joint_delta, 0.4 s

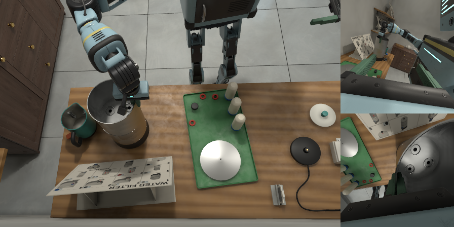R joints 111 64 -97 90 -85 94 34, 470 -435 299, 0 -1 -100, -14 -99 1, 2. L joints 39 47 -1 123 -48 72 -30, 324 181 470, -7 -99 -9, -99 6 13, 110. Torso joints 512. Base. Camera 869 -331 1148, -37 1 -93, 18 98 -6

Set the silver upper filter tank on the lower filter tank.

R499501500500499499499528 B500500500
